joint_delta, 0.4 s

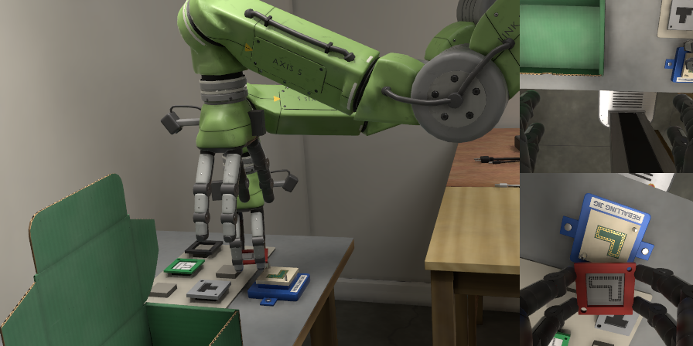R joints -26 -19 55 61 139 120 57, 426 -28 66, 1 0 -100, -32 95 0, 53, tips 18 -35 146, 18 34 146, -18 33 146, -18 -36 146. L joints -5 -56 89 83 114 155 -152, 353 175 217, 0 0 -100, 0 -100 0, 126, tips 18 74 147, 18 -74 147, -18 -74 147, -18 74 147. Torso joints 820. Base. Camera 18 953 495, 35 -90 -26, -94 -33 -9

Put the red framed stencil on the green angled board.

R487430479586502499700485t500510498i500484497m500483496r500516497 L500501499500500499501500 B500500500
